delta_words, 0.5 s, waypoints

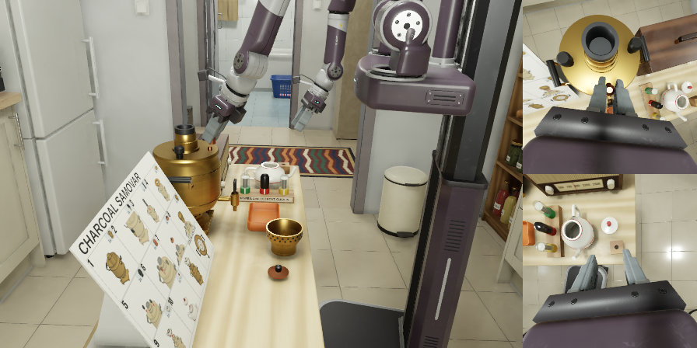R 137 423 1477, -49 87 -5, -11 0 99, 46. L -123 339 1069, -46 86 24, 46 0 89, 17. Base. Camera 608, 1 38 92, 100 -2 0

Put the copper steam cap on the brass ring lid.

R right 0 L left 6 down 5 away 3 close 17 B500500500
